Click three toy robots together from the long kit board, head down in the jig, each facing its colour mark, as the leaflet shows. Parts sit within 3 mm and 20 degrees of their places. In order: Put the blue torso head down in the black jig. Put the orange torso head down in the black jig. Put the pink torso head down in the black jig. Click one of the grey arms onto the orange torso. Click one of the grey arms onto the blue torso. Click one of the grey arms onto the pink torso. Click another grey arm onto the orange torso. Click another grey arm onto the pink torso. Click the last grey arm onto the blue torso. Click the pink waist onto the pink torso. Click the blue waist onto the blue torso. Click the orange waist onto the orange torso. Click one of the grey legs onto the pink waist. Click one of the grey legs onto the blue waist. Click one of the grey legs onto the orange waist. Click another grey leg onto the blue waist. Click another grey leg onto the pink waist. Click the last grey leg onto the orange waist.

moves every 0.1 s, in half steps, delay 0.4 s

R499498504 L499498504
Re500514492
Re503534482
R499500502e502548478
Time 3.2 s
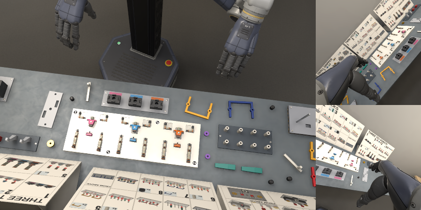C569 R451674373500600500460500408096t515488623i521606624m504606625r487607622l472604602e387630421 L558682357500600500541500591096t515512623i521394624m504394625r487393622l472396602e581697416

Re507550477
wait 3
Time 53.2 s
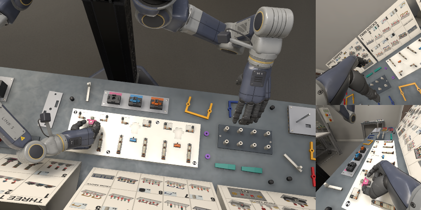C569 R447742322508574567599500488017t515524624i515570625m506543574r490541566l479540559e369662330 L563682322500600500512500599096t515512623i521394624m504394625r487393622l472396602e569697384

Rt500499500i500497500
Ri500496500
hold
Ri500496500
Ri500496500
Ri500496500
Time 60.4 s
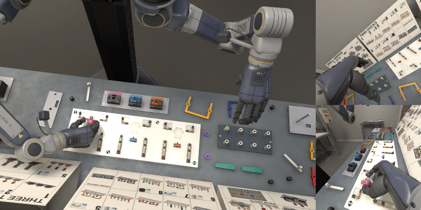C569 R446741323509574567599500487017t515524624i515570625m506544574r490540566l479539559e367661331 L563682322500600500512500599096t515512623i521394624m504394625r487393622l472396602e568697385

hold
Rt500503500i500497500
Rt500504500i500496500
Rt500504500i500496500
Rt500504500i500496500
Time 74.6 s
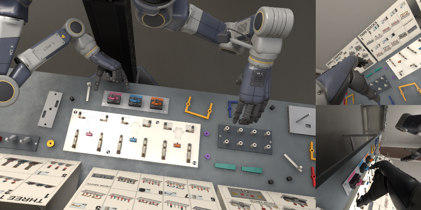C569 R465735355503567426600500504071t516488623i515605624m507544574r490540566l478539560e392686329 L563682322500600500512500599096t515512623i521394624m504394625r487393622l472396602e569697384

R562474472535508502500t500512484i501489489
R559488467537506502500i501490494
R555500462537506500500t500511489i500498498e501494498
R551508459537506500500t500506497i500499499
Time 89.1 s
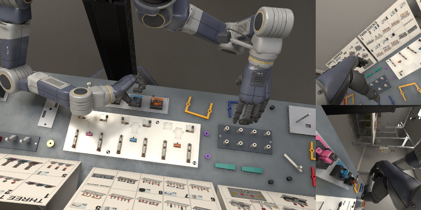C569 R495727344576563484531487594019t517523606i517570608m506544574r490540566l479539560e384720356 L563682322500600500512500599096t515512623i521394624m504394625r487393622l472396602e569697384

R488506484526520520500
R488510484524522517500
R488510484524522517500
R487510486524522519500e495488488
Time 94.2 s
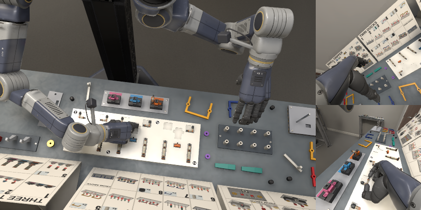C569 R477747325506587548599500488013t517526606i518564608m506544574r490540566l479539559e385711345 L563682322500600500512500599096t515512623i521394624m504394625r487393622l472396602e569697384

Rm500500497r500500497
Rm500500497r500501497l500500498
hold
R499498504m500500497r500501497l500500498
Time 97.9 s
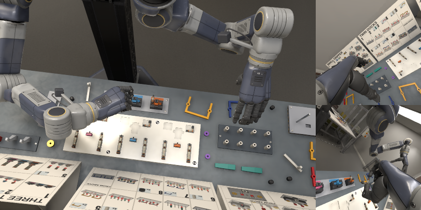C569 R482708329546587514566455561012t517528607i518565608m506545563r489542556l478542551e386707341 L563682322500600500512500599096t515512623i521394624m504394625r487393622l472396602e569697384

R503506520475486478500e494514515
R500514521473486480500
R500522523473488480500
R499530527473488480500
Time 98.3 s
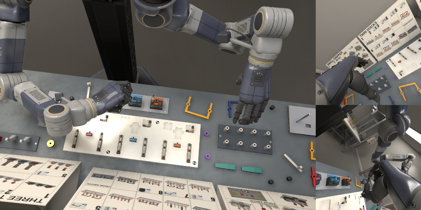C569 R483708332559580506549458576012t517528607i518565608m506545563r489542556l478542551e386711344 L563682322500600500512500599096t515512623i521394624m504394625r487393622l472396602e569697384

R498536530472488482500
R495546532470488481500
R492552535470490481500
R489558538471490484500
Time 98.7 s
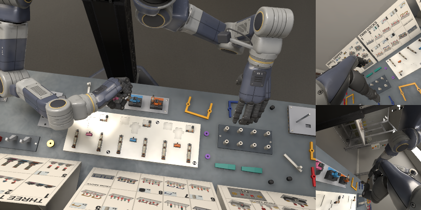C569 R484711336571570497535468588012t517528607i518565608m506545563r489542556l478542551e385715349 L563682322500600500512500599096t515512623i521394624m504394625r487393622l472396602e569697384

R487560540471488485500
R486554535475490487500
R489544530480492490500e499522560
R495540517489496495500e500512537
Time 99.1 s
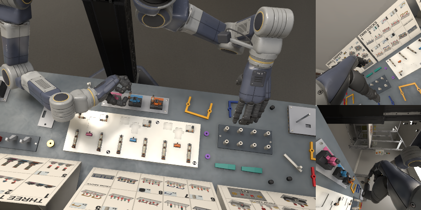C569 R483722343581557489524485596012t517528607i518565608m506545563r489542556l478542551e383724362 L563682322500600500512500599096t515512623i521394624m504394625r487393622l472396602e569697384

R500536506496498499500
R501526502
R499516502
R499508502
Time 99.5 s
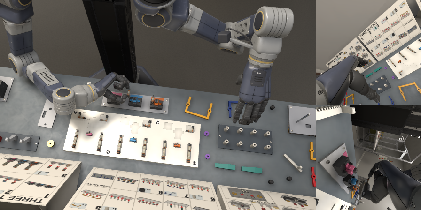C569 R481733349587547485517501599012t517528607i518564608m506545563r489542556l478542551e383731378 L563682322500600500512500599096t515512623i521394624m504394625r487393622l472396602e569697384

R499504502
hold
R498500501
hold
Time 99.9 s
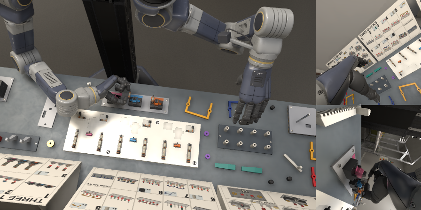C569 R482738350587547485516501599012t517528607i518565608m506545563r489542556l478542551e384732381 L563682322500600500512500599096t515512623i521394624m504394625r487393622l472396602e569697384

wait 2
R499500502498504499500
R501502502496506501500
R501502502
R499504502498502499500
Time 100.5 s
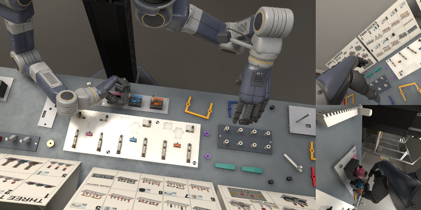C569 R482738349587547485516501599012t517528607i518565608m506545563r489542556l478542551e384732381 L563682322500600500512500599096t515512623i521394624m504394625r487393622l472396602e569697384

R499504502
R499504502
R499506502
R498508501
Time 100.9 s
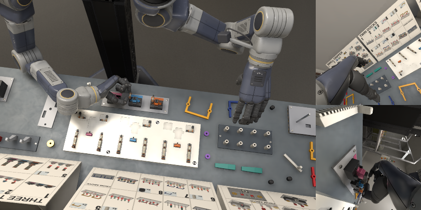C569 R482739349586547482519503598012t517528607i518565608m506545563r489542556l478542551e384733383 L563682322500600500512500599096t515512623i521394624m504394625r487393622l472396602e569697384

hold
R498504501
hold
hold
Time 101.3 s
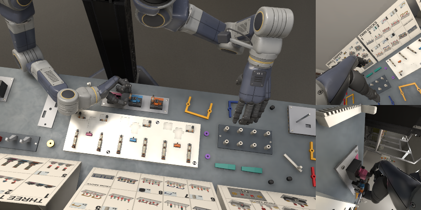C569 R482740349586547481519503598012t517528607i518565608m506545563r489542556l478542551e385733384 L563682322500600500512500599096t515512623i521394624m504394625r487393622l472396602e569697384

R498498501
R498494501
R498494501
R499494502
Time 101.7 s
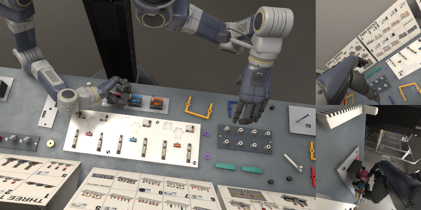C569 R482741349586547481519503598012t516528607i518565608m506545563r489542556l478542551e385733385 L563682322500600500512500599096t515512623i521394624m504394625r487393622l472396602e569697384

hold
hold
R498498501
hold
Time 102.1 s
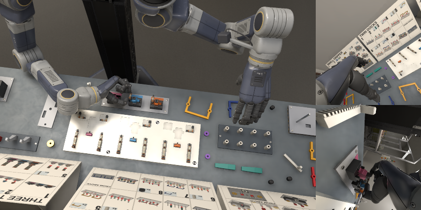C569 R482740349586547481519503598012t517528607i518565608m506545563r489542556l478542551e385733384 L563682322500600500512500599096t515512623i521394624m504394625r487393622l472396602e569697384

hold
hold
R497502503t500504498i501495498
R497504503t499500500i500499500
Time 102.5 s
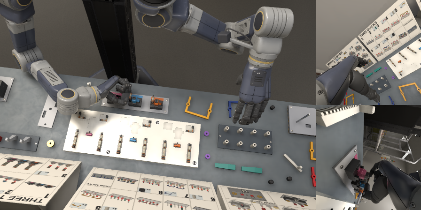C569 R482739349586547481519503598012t517528607i518565608m506545563r489542556l478542551e385733384 L563682322500600500512500599096t515512623i521394624m504394625r487393622l472396602e569697384

Rt500498500i500502500
R499502502t500497500i500503500
Rt500495500i500505500
Rt500497500i499505500m500499505r500500503l500499504
R498498501i499503499m500498507r500499503l500499503
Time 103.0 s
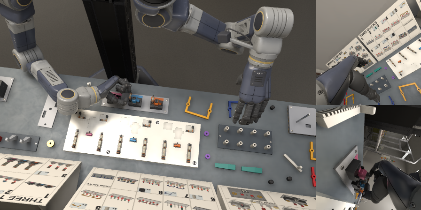C569 R482740349586547481519503598012t517528607i518565609m506545563r489542556l478542551e385733384 L563682322500600500512500599096t515512623i521394624m504394625r487393622l472396602e569697384

R493494502m500499509r500498507l501498506
R486488504m500500506r500500504l501499503
R481482507m500501504r500499503
R473474507r500500502l500500502
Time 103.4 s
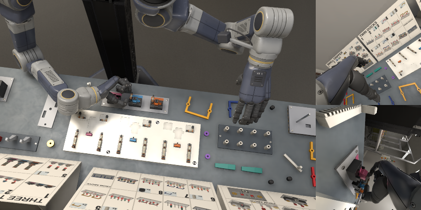C569 R482740349586547481519503598018t517523607i518569609m506544564r489542556l478541551e385733384 L563682322500600500512500599096t515512623i521394624m504394625r487393622l472396602e569697384

R471470506502500501500
R492472498510502503500m500500501r500500502
R518474487518502503500r500500502l501500502
R533470478526502503500
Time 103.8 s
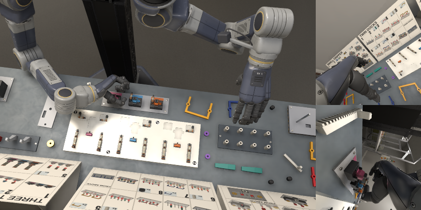C569 R480738350586547481519503598019t517523607i517570608m506543573r490541562l478540556e385733386 L563682322500600500512500599096t515512623i521394624m504394625r487393622l472396602e569697384

R537468473532504505500r500500502
R533468472533504507500
R524470474535504508500
R513474475535504510500
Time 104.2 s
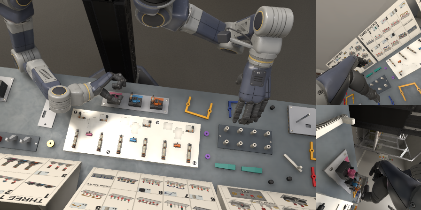C569 R479732349585550484520496598019t517523607i517570608m506544574r490541564l478539558e383732381 L563682322500600500512500599096t515512623i521394624m504394625r487393622l472396602e569697384

R505480474532504511500
R497482474532504511500
R489486474532504513500e501478469
R482490476529504516500
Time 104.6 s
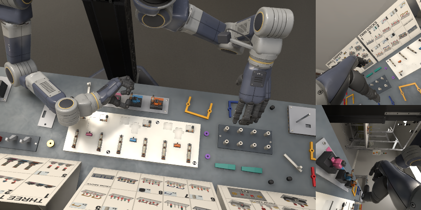C569 R486726343582557496524473593019t517523607i517570608m506544574r490541566l479539560e385726364 L563682322500600500512500599096t515512623i521394624m504394625r487393622l472396602e569697384

R477492477528504518500
R475494478527506520500
R473496480527508522500
R472496482524508524500
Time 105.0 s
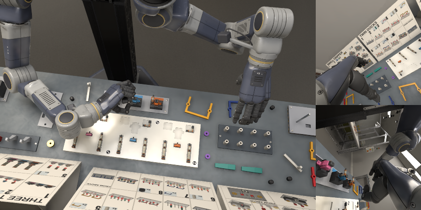C569 R486722337576564509530453583019t517523607i517570608m506544574r490541566l479539560e387721356 L563682322500600500512500599096t515512623i521394624m504394625r487393622l472396602e569697384

R474498482522508525500
R476498483519510528500
R477498485519512528500
R479500488517514528500e484482485
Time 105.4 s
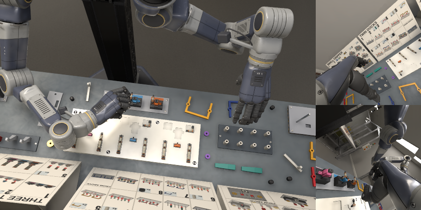C569 R480721332566572521542442570019t517523607i517570608m506544574r490541566l479539560e386717352 L563682322500600500512500599096t515512623i521394624m504394625r487393622l472396602e569697384

R480502488513516529500
R480500490511516528500
R477504491511518528500
R473508492511520528500
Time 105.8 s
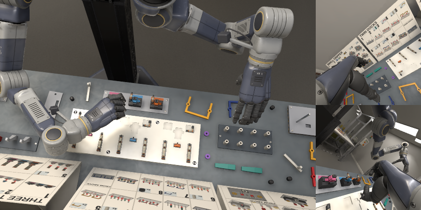C569 R475721328552580529559442557019t517523607i517570608m506544574r490541566l479539560e384714349 L563682322500600500512500599096t515512623i521394624m504394625r487393622l472396602e569697384

R470510496511520528500
R465514498511520528500
R460518501509520527500
R455522504509522526500e467498513
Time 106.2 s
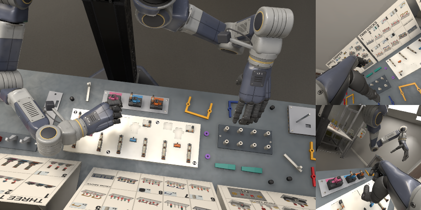C569 R470722326537587532577452542019t517523607i517570608m506544574r490541566l479539560e380711347 L563682322500600500512500599096t515512623i521394624m504394625r487393622l472396602e569697384

R451526505512522524500
R448528508512522524500
R445530511512522524500
R442532513514522523500
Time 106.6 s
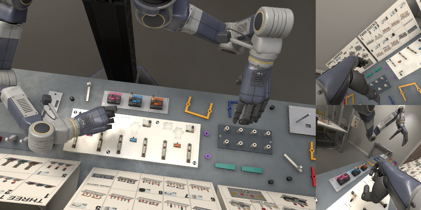C569 R462726325523591534591467526019t517523607i517570608m506544574r490541566l479539560e374710348 L563682322500600500512500599096t515512623i521394624m504394625r487393622l472396602e569697384

R442532513514522523500
R451528513512520518500
R464522510509514513500e479504523
R475514507506508508500
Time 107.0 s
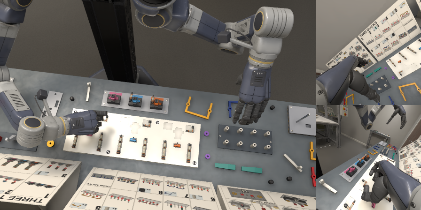C569 R450732326513591539598483507019t517523607i517570608m506544574r490541566l479539560e367712354 L563682322500600500512500599096t515512623i521394624m504394625r487393622l472396602e569697384

R484508506505506505500
R491504504
R495502503499500502500
R497500503499500502500
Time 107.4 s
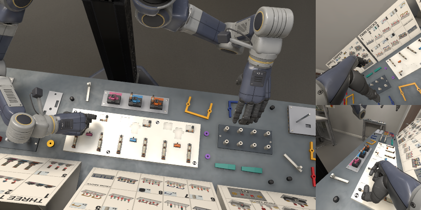C569 R440738329507588546600497491019t517523607i517570608m506544574r490541566l479539560e362714361 L563682322500600500512500599096t515512623i521394624m504394625r487393622l472396602e569697384

hold
hold
R498504501
R497510503
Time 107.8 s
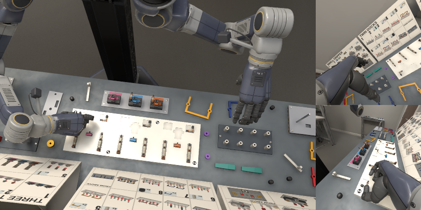C569 R437740329506588548599500488019t517523607i517570608m506544574r490541566l479539560e361714363 L563682322500600500512500599096t515512623i521394624m504394625r487393622l472396602e569697384

R497522503
R499530504
R499526502
R498518501
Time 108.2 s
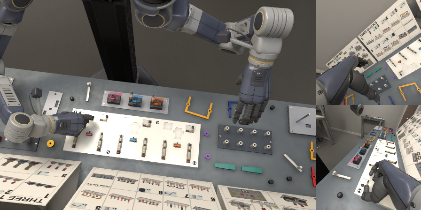C569 R437740330505588548599500488019t517523607i517570608m506544574r490541566l479539560e361714363 L563682322500600500512500599096t515512623i521394624m504394625r487393622l472396602e569697384

R499512502
R499506502
hold
hold
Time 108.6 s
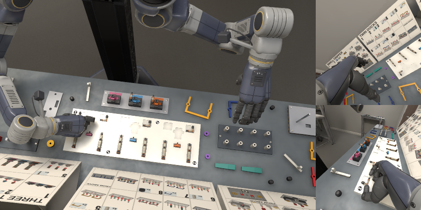C569 R437746330505587548599500488019t517523607i517570608m506544574r490541566l479539560e362716365 L563682322500600500512500599096t515512623i521394624m504394625r487393622l472396602e569697384

Rt501505499i501496500
Ri501495500
hold
Rt500502500i500495500
Ri500495500
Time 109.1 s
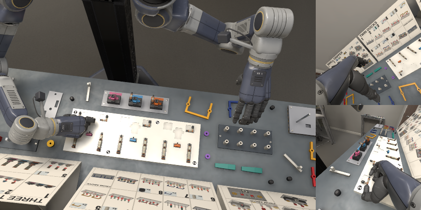C569 R437747330505587548599500488019t517523607i517570608m506544574r490541566l479539560e362717365 L563682322500600500512500599096t515512623i521394624m504394625r487393622l472396602e569697384

Rt499497500i500499500
Rt500501498i501498498m500500499r500500499l500500499
Rt500505497i501496497m500500497r500500497l500500497
Rt501509498i501492497l501500497
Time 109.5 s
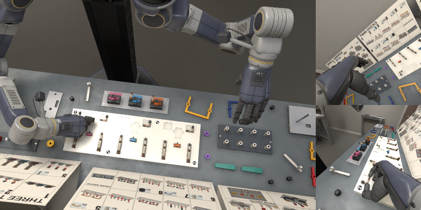C569 R437747330505587548599500488012t518528606i518565608m506544574r490541566l479539560e362717365 L563682322500600500512500599096t515512623i521394624m504394625r487393622l472396602e569697384

Ri501491497m500500497r500500497
Rm500500497r500500497l501501498
Rt500507497m500500497l500500498
Rm500500497r500500497l500500498
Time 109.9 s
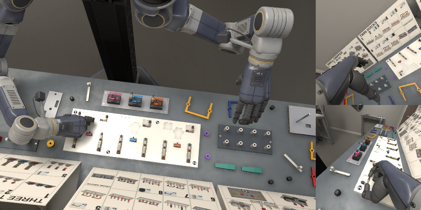C569 R437747330505588548599500488012t518527606i518565607m506544572r490541564l479539558e362717365 L563682322500600500512500599096t515512623i521394624m504394625r487393622l472396602e569697384

R498498501m500500497r500500497l500500498
R498496501
R499488504m500500497r500501497l500501498
R499480504
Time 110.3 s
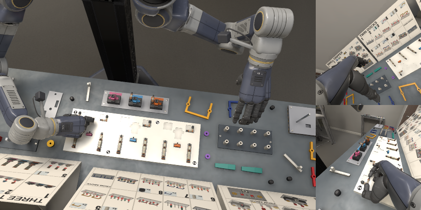C569 R437747330505588548599500488012t518527607i518564608m506544569r490540561l479540555e362717365 L563682322500600500512500599096t515512623i521394624m504394625r487393622l472396602e569697384

R499476502m500500497l500501498
R499476502
R498478501m500501498r500501499l500501499
R498484501
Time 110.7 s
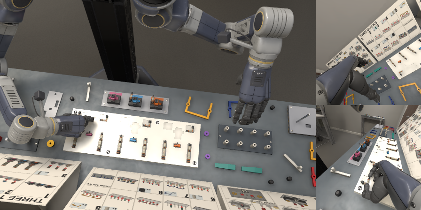C569 R437745330505587548599500488012t518527607i517564608m506544565r490541558l478540553e362717365 L563682322500600500512500599096t515512623i521394624m504394625r487393622l472396602e569697384

R498490501
R499494502r500501499
hold
hold
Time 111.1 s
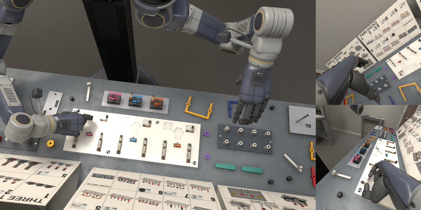C569 R437741330505588548599500488012t518527607i517564608m506544563r490542557l478541551e361715363 L563682322500600500512500599096t515512623i521394624m504394625r487393622l472396602e569697384

hold
R506474508492498500500e492488491
R517446513484496499500
R528426518475492499500
R535416523470490498500
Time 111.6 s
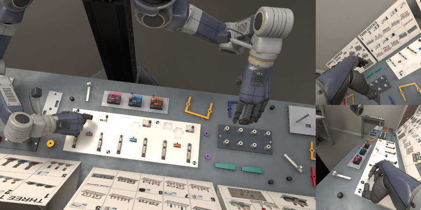C569 R437740330505588548599500488012t518527607i517564608m506545562r490543556l478542551e361715363 L563682322500600500512500599096t515512623i521394624m504394625r487393622l472396602e569697384

R539418524468488495500
R539430524469486493500
R537444525469486493500e507474469
R534458526469486491500t499507496e507478475
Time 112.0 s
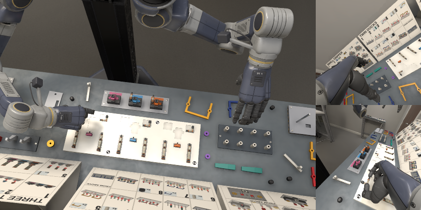C569 R441730331504592538600499492012t518527607i517564608m506545562r490543556l478542551e360712360 L563682322500600500512500599096t515512623i521394624m504394625r487393622l472396602e569697384

R532472526469484491500
R532482526470484489500
R531496523470484489500
R528508525470482489500
